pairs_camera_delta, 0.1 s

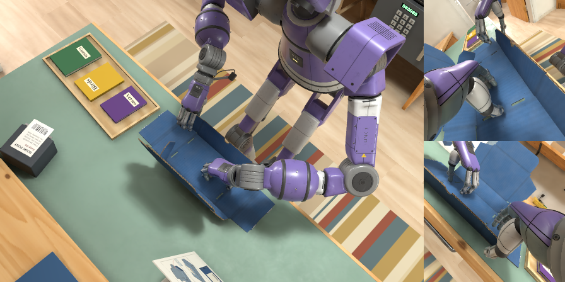R -62 -67 1640, -16 64 75, -43 64 -64, 52, tips 15 13 124, 21 80 125, 4 80 125, -13 80 122. L 29 122 1565, -8 49 87, 74 61 -28, 50, tips 14 -15 124, 21 -79 126, 4 -82 125, -13 -80 121. Base. Camera 2167, 7 -49 -87

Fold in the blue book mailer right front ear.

R: position x=+11 y=+9 z=-4 rotation rx=+0.0 ry=+0.2 rz=+0.4 thumb thumb_x=+0 thumb_y=+0 thumb_z=+0 index index_x=+0 index_y=+0 index_z=+0 ring ring_x=+0 ring_y=-1 ring_z=+0 | L: position x=+13 y=+14 z=+2 rotation rx=-0.1 ry=+0.9 rz=+0.6 grip=-4 thumb thumb_x=-5 thumb_y=-2 thumb_z=+0 index index_x=+0 index_y=+2 index_z=+0 middle middle_x=+1 middle_y=+1 middle_z=+1 ring ring_x=+0 ring_y=+0 ring_z=+0 | base forward=+0 left=+0 turn_left=+0.0
